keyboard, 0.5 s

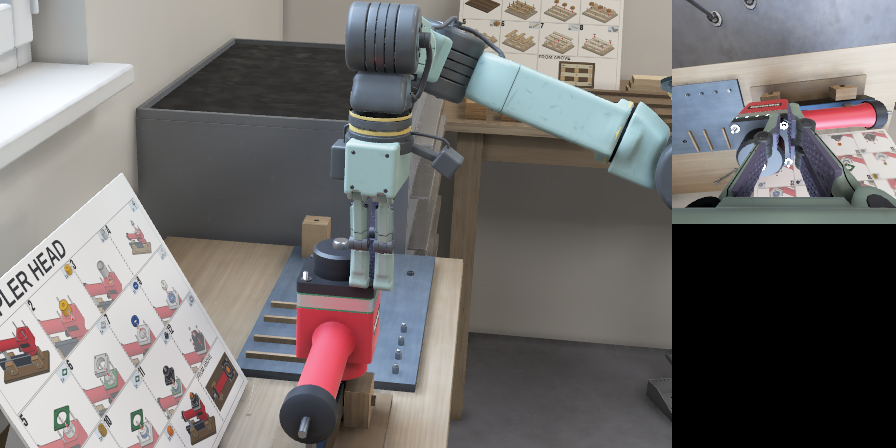R 51 428 1035, 0 100 0, -25 0 -97, 9. Base. Camera 628, 1 34 94, 100 -3 0

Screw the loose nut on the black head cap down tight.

> z15
